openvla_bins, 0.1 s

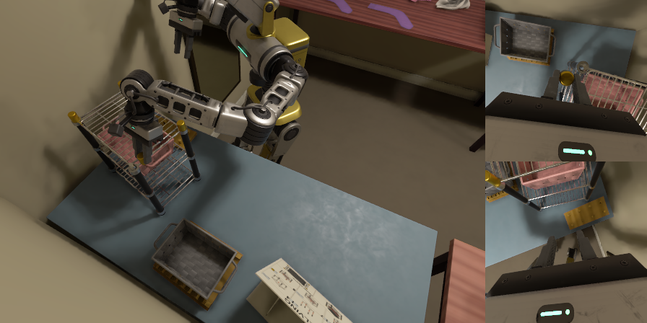R -215 -388 961, -24 79 57, -78 -50 36, 40. L -276 -14 750, -17 76 62, -81 -47 35, 25. Base. Camera 986, -2 -57 -82

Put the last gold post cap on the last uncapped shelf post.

128 128 128 128 128 128 92 118 125 125 127 129 130 0 128 128 128
